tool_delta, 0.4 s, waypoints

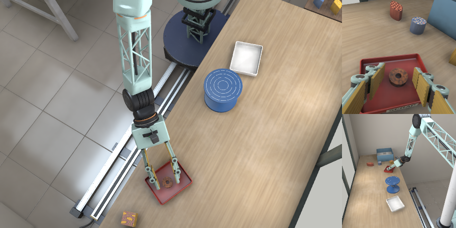R -104 1105 156, 23 63 -74, -96 0 -29, 64. Camera 1139, -7 93 35, 100 8 0

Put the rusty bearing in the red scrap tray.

R535497431
